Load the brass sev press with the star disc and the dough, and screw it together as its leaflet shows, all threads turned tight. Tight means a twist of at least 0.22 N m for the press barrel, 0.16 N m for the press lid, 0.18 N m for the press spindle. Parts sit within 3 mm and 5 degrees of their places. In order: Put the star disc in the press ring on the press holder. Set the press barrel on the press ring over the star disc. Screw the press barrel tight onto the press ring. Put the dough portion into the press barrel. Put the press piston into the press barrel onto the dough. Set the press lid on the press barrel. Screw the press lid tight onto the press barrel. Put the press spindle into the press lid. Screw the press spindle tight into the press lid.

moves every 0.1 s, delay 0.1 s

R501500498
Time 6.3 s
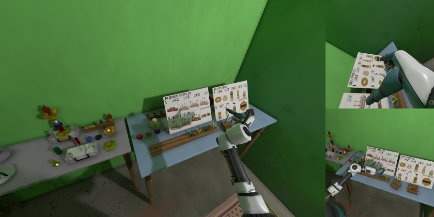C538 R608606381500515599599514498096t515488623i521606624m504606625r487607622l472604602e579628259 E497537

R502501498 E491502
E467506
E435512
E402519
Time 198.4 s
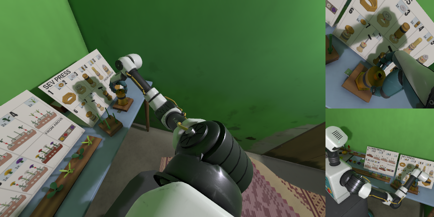C548 R441624392500600500403500524052t514512625i524579625m506579625r490540561l479540556e515606333 E444547

R502502501500558500500
R502502501500560500500r500501497l500501498
R502502500500561499500
R502502500500562498500
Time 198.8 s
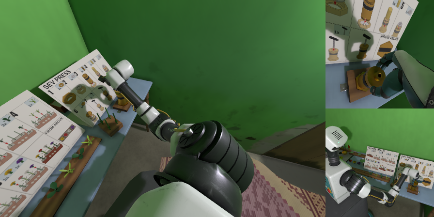C548 R441624392499600499442500581052t514512624i524579625m506579625r490540559l479540554e506614322 E444547

R502502500500562498500t503521497m500491498r500501499l500501498
R502502499500561499500
R502501499500559499500
R502501499500554498500r499501499
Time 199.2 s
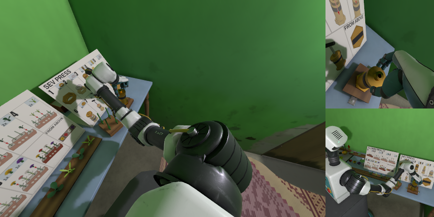C548 R442625393499600500533501594052t514511624i524578625m506578625r490541557l478541551e487609316 E444547

R502501499499549498500
R502501499499542499500
R502501499499534499500
R503501498499522500500
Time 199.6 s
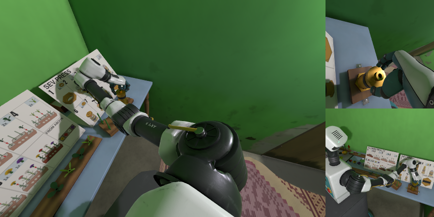C548 R442625393500600500586500552052t514511624i524578625m506578625r490542556l478541551e474593320 E444547

R503501498499510500500t506521498r500501500
hold
hold
R503501499500500500500
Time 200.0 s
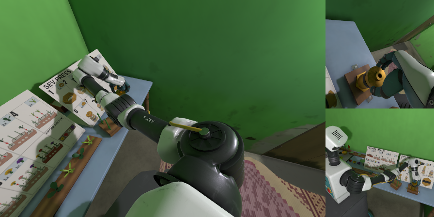C548 R442625392500600500594500534052t514511625i524578625m506578625r490543556l478541551e471585322 E444547

hold
hold
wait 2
Rt502511499i499495499m500495499
R502501499499498499500t500501500i500500501m500499500
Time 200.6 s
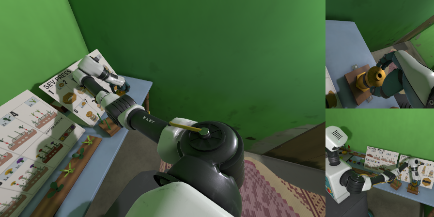C548 R442625392499600501594500534052t515511625i524578625m506578625r490543556l478541551e471586322 E444547

R502501499499492499500t500498500i500502500m500502500
R501501499499484499500t500496500i500504500m500504500
R501501499499473500500t501496500i500507499m500507500r500499502l500499501
R501501499499464500500r500500504l501497503
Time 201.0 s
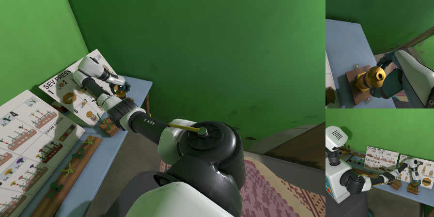C548 R442625392500600500590500544058t515508625i524581626m506581625r490543556l478541551e473590321 E444547

R502501499500458500500t500501500i500503500m500503500r500499503l501498505
R502501500500451500500t500502500r500498506
R502502500500443500500r500498505
R502501501500440500500r500499505l500501503
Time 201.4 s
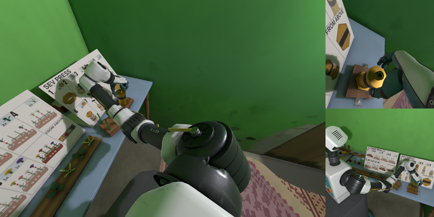C548 R442625392500600500543500590064t515507625i524586625m506586625r490541562l479539556e482605316 E444547

R502501500500439501500r500500502l500500504
R501501500499439501500r500500502l500500502
R501501500499441501500l500500501
R501500501500441501500l501500501
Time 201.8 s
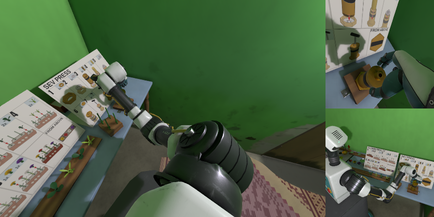C548 R441625392501600500460501591063t515508625i524586625m506586625r490540566l478539559e500615319 E444547

R501501500499442501500
R502501500499442501500
R502501500499443501500
R502500500499445501500
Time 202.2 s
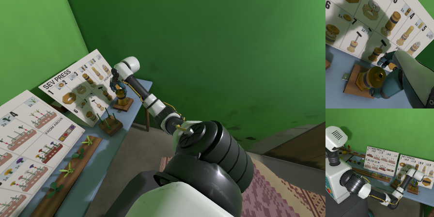C548 R441625392502600501406501533063t515508625i524586625m506586625r490540566l479539560e514609330 E444547

R502500500498447501500
R502500500498450501500
R501500499499459501500
R501500499500471501500
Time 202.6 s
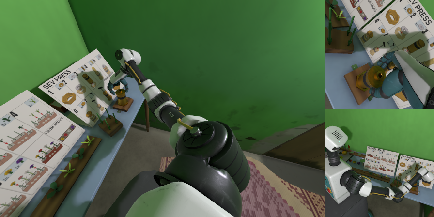C548 R441625392501600500407501463063t515508625i524586625m506586625r490540566l479539560e507596338 E444547

R502500499500484500500
hold
hold
hold
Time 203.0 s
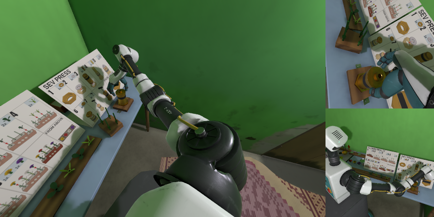C548 R441624391501600500416500445063t515508625i524586625m506586625r490540566l479539560e499588340 E444547

Rt500502500i500498500m500498500
R502501500500501501500t500504500i500495500m500495500
Rt500504500m500495500
Rt500499500i500495500m500495500
R502501499500502500500i500495500m500495500
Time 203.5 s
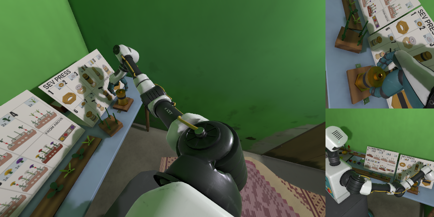C548 R441625392500600500416500446057t515510625i524581625m506581626r490540566l479539560e499588340 E444547

R501501499500505500500i500495500m500495500
R502501500500511500500i500495500m500500499
R503501501500520500500t501513499i499495499m500495498r500500499l500500499
R503502501500533500500t502527497i499490498m500489497r500500497l500500497
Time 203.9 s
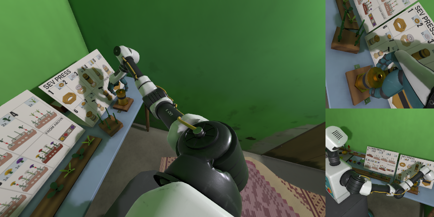C548 R441625391500600500410500456056t515507625i524577626m506579625r490540566l479539560e502591339 E444547

R503502501500544500500t502536493i498483497m500483496
R502502501500552500500t502533493m499483495r500500497l501500497
R502502501500555501500t502535492i498480496m499480495r500500497l501501498
R502502501500555501500t503534492l501501498
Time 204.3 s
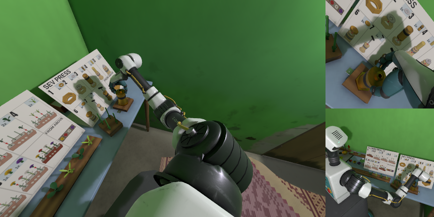C548 R441625392501600500401501516051t515512624i524577625m506578625r490540563l479539556e514603335 E444547

R503502501500554500500r500500497l500500498
R503502501500554499500
R503502501500555499500m500480494r500501497l500500498
R503502501500555499500
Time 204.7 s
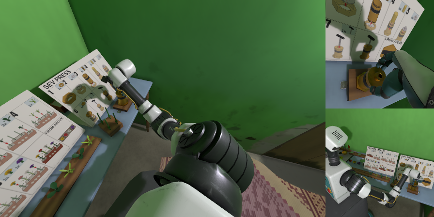C548 R441625392499600499439500580051t515512624i525577625m506578625r490540560l479540554e510613325 E444547

R503502500500554499500
R503502499501542499500i497481496r500501498l500501498
R503502499501529499500
R503502499500521499500
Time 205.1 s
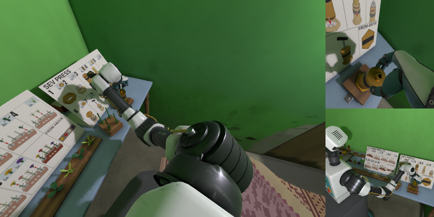C548 R442625392499600500501500600051t516512624i525577625m506578625r490541557l478541552e495613316 E444547

R503502499499518499500r499501499l500501499
R502502499499518499500
R502502500500518499500
R502502499500518499500
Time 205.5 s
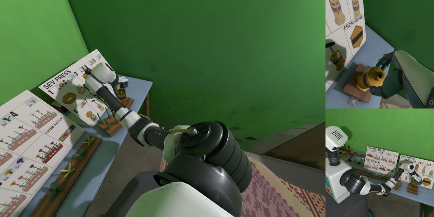C548 R442625392500600500527500596051t516512624i525577625m506578625r490542556l478542551e488611315 E444547

R503502499499518500500
R503502499499518500500
R502502499499518500500
R502502499500518499500
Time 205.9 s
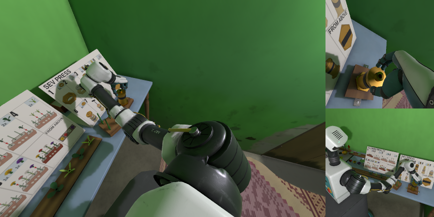C548 R442625392500600500549500587051t514511624i525576625m507578625r490542556l478542551e484607316 E444547

R503502499500519500500
R503502498499519500500
R503502498499519500500
R503502498499519499500t508535492r500501500
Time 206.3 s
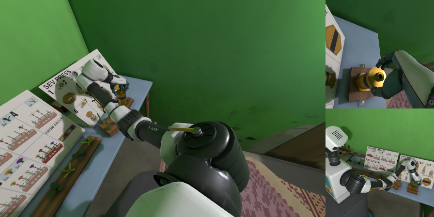C548 R442625392500600501567500574051t512511624i525576625m507578625r490542556l478542551e479601317 E444547

R503502498499519500500
R503502497499519500500t512535493
R503502497499519500500t514535493i495482496
R502502498499515500500t514536492m499482494
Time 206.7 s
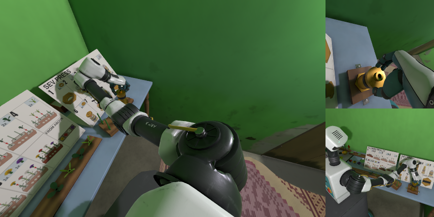C548 R442624392500600500585500553050t508512624i526576626m507576625r490543556l478542551e475595319 E444547

R501503499499511500500
R501507499499508500500t506530492i498484497m499482495
R501507498499507500500t508531491i498484496m499481495
R501507498499507500500
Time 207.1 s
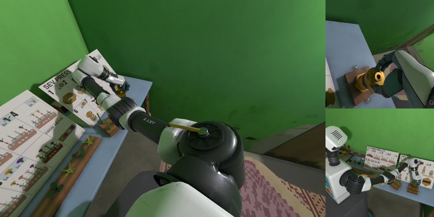C548 R442623393500600501591499541039t508519624i524570625m506574625r490543556l478542551e472588321 E444547

R501507497499507501500t510532491i497484496m499481494
hold
R502501500500500500500
hold
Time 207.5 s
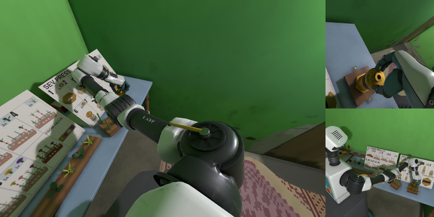C548 R442623393501600502594498535038t505519623i525570625m507574625r490543556l478542551e471586322 E444547

hold
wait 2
R502502499t511532492
R502504498499500502500t511528494i498488496m500485495r500500501l500500501
R501507497498499503500t510512499i499500499m500496498r500499502
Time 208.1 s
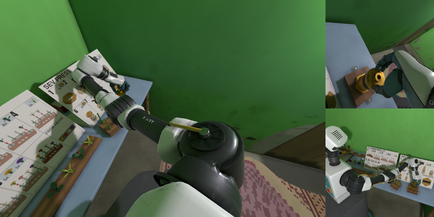C548 R442623393502600502593498536038t505519623i524570626m506574625r490543556l478542551e471586322 E444547

R501507497498493502500t509495501i500512500m500508500r500498505l501498504
R501507497498485501500t508489500i500515500m500512500r500498508l501498506
R501507499499473501500t509486500i500516500m500512500l501499504
R501507500499464501500t508484501i499513500r500499505l500500502
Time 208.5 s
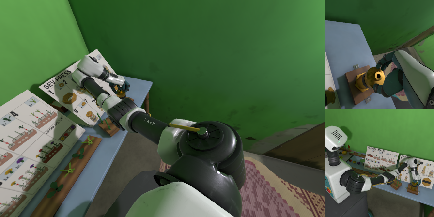C548 R442623393500600501590500543041t509520624i524574625m506577625r490541560l478541553e473591321 E444547

R501507499499459500500t506483501i499503500m500502500r500500502l500500502
R501507499499457500500t504484500i499498500m500499500
R501505499501457500500t500490499i500497500
R502500500501458500500t498502500l500500501
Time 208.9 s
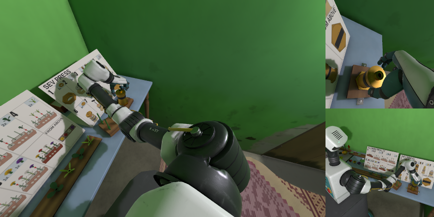C548 R442625392499600499559501580067t518506624i524588625m506587625r490540566l478540557e482605316 E444547

R502500500501463500500t496506500
R502500501501471500500
R501501501500482501500t499504500
Rl501499501
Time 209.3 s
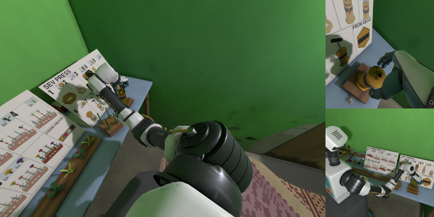C548 R442625392499600500509500600066t516505624i524586625m506586625r490540566l478540559e492613316 E444547

R502501500
hold
hold
Rt500506500i500495500m500495500
R502501501500501499500
